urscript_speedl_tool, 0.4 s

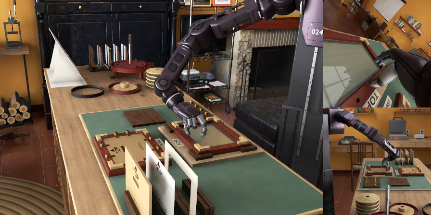R 128 502 1095, 22 96 -19, 72 -29 -63, 51, tips 13 7 104, 20 71 105, 5 70 105, -8 34 55, -18 33 50. Base. Camera 568, 1 35 94, 100 -2 0

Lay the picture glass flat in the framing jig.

speedl(in_tool([-0.015, -0.006, -0.009, 0.00, 0.00, 0.00]), a=5)
rq_move(101)
set_thumb([0.001, 0.003, 0.000])
set_index([0.000, 0.000, 0.000])
set_middle([0.000, 0.000, 0.000])
set_ring([0.000, 0.000, 0.000])
set_little([0.000, 0.000, 0.000])
set_base([0.000, 0.000, 0.000])
